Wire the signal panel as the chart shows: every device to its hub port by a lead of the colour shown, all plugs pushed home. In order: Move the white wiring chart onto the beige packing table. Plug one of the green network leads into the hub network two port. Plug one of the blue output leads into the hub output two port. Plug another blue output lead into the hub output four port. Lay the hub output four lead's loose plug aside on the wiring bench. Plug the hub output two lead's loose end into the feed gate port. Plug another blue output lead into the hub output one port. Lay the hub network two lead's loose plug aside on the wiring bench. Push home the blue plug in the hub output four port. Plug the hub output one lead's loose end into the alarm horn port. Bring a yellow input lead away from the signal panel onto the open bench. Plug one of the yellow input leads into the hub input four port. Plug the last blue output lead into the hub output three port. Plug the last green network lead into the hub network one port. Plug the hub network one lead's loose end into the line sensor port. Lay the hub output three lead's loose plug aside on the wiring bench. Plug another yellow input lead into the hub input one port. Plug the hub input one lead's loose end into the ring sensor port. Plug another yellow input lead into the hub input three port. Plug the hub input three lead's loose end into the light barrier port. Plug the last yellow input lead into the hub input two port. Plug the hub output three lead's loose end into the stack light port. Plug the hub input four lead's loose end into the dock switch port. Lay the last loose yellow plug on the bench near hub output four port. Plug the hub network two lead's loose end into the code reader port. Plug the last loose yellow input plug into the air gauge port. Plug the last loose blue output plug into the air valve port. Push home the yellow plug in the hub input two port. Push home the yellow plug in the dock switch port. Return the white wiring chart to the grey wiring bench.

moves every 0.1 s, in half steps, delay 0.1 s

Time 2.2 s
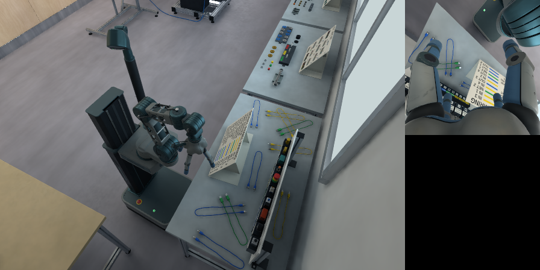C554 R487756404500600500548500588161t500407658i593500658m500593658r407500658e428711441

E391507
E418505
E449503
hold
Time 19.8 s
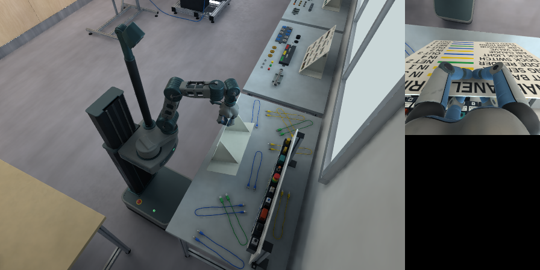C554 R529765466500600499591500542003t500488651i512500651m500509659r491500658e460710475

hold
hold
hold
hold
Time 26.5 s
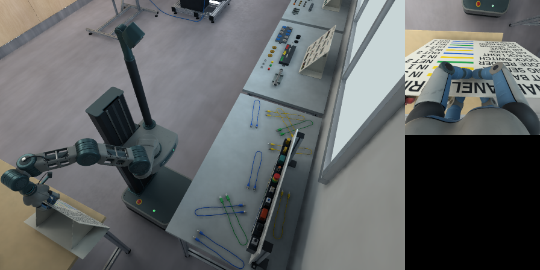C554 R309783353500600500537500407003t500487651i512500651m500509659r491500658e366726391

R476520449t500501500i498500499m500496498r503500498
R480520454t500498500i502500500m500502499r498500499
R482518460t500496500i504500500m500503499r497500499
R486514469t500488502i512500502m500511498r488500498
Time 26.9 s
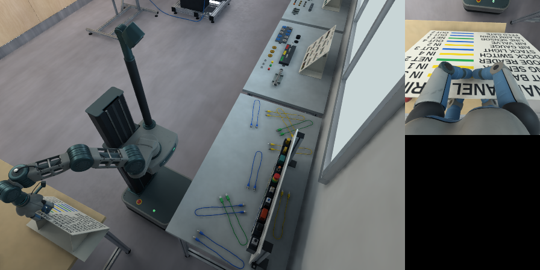C554 R305786343501600502536501407007t500487651i512500651m500512660r488500659e358730386

Rt500476505i524500505m500525497r474500498
Rt500479505i524500505m500527496r476500498
Rt500490503i512500504m500522496r487500499
Rt500502502i501500502m500507499r497500500
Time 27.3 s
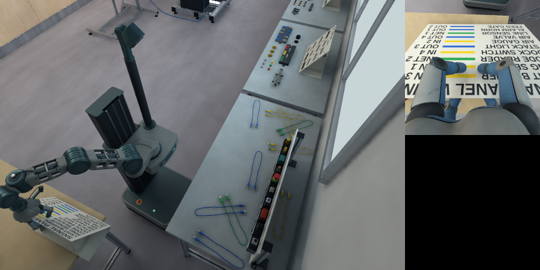C554 R303788339500600500537500407048t500466656i532500655m500532657r468500657e355732384

Rt500504501m500496502r502500501
Rm500493502
R499500496i499500500m500494501
R496504489
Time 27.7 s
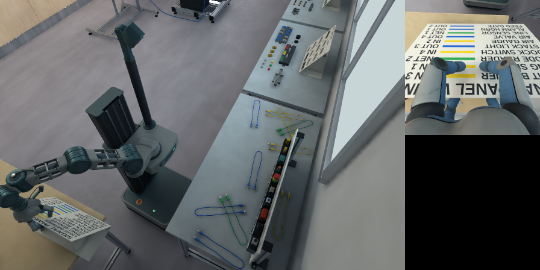C554 R303788339500600500537500407051t500467657i533500657m500537657r466500658e356731384

R496506489
R497504493
R499500498
hold
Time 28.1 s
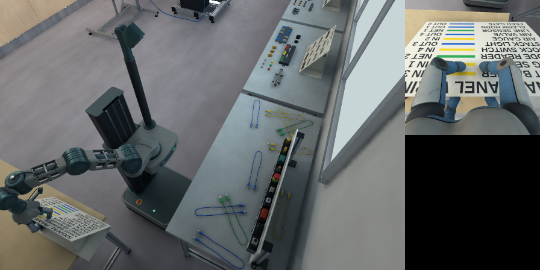C554 R302789337500600500537500407048t500467657i533500657m500534657r466500658e354732384

R499494496
R496482491
R492474486
R492472490e477484513
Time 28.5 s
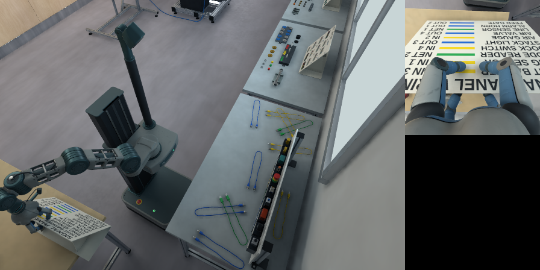C554 R302787336500600500537500407048t500467657i533500657m500534657r466500658e353731384

R496472491e481498507
R498472490e483514496
R497468488496500501500
R499458492493504503500
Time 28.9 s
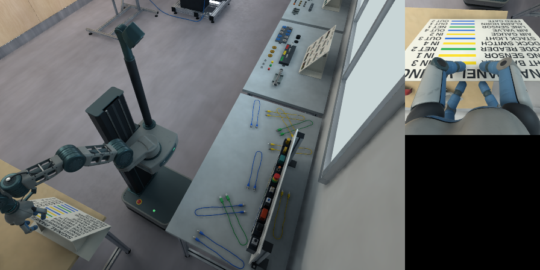C554 R300781334500600500537500407048t500467657i533500657m500534657r466500658e348730385

R504448505489506504500
R515450526485504506500e529452540
R520458544484502509500e525452559
R514474542490500506500e513472544
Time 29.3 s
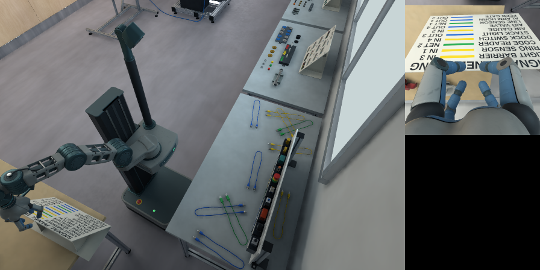C554 R301771334497600492534493406048t500467657i533500657m500534657r466500658e351726388

R508492520e505492517
hold
hold
R499500503
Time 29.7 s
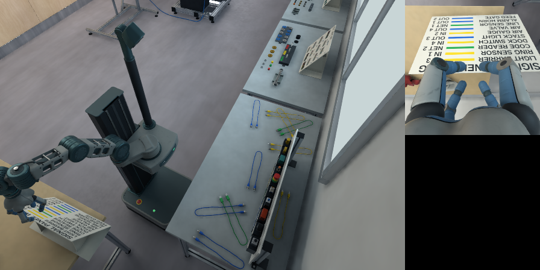C554 R303768339495599487535490407048t500467657i533500657m500534657r466500658e352723394

hold
B501500502
B502500512
B505500527
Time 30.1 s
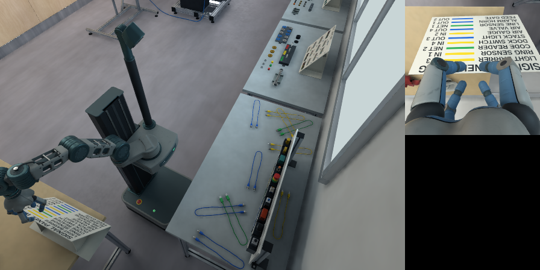C554 R303768339495599487534490407048t500467657i533500657m500534657r466500658e353723394

B508500543
R505500496 B511501555
B513501565
B513501568
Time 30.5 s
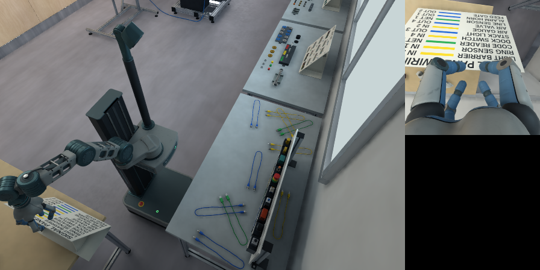C554 R321768327496599487545490411048t500467657i533500657m500534657r466500658e364723388

B513501568
B513501566
B512501559
B510501549
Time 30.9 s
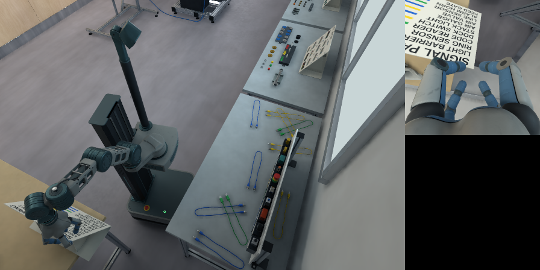C554 R356768312499599486563490423048t500467657i533500657m500534657r466500658e385723380

B508500535
B504500520
R498498502 B502500504
R494500502 B505500488
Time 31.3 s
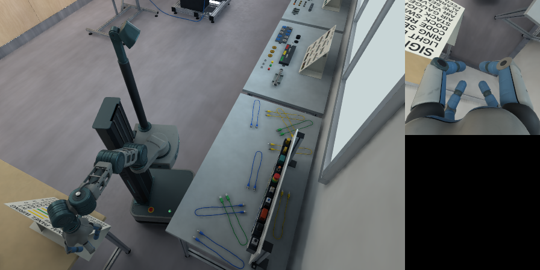C554 R376768307500599486571490430048t500467657i533500657m500534657r466500658e397723378

B512500470
R502500500 B518499454
R500498500 B522499442
R496498502500502500500 B525499435
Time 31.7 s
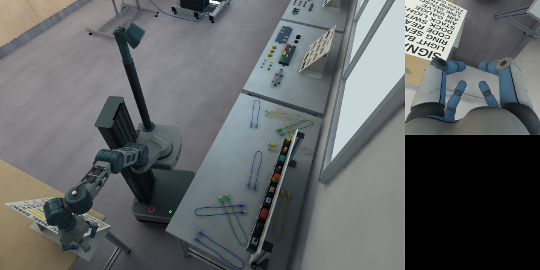C554 R369768309499599486566490425048t500467657i533500657m500534657r466500658e396723378

B527498432
B526498433
B524499441
B519499453
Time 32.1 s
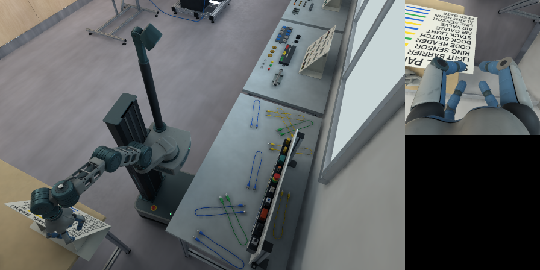C554 R351768319496599487548490413048t500467657i533500657m500534657r466500658e392723381

B514499466
R500500500 B507500483
hold
R501500497500498500500
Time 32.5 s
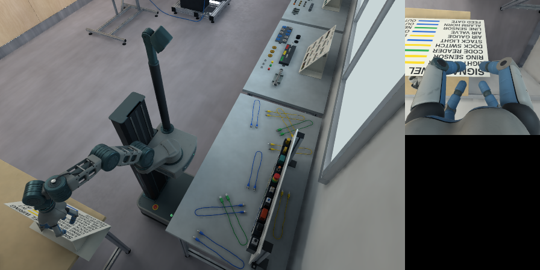C554 R343768326495599487539490408048t500467657i533500657m500534657r466500658e390723383

R502500499
hold
hold
hold
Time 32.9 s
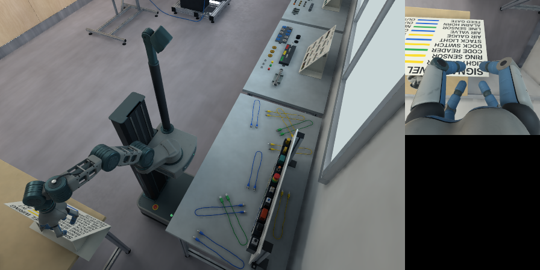C554 R344768325495599487540490409048t500467657i533500657m500534657r466500658e390723383

R502500499
R510500492500498500500
R532500477501496502500
R563500454501490504500
